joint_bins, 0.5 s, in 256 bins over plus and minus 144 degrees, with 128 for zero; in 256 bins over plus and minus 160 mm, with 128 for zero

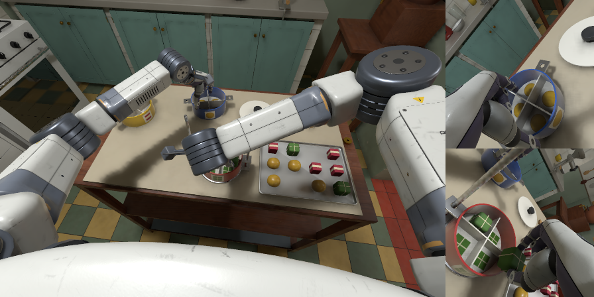R joints 90 3 -108 116 53 -105 108, 418 21 125, 4 -30 -95, 100 0 4, 20, tips 15 23 124, 15 70 125, 7 45 62, -10 42 56, -22 42 51. L joints 58 31 -58 78 49 -62 19, 689 156 93, 0 0 -100, -94 35 0, 61, tips 15 5 125, 15 -99 125, 6 -44 74, -10 -40 66, -21 -39 59. Torso joints 745. Base. Head 7 56. Camera 120 10 605, 56 7 -83, 13 -99 0

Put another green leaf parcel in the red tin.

124 127 126 118 123 134 122 11 128 128 128 128 128 128 128 128 128 128 128 128 128 128 128 128 128 128 128 128 128 128 161 128 128 128 128 128 128 128 128 128 128 128 128 128 128 128 131 128 128 128 128 128
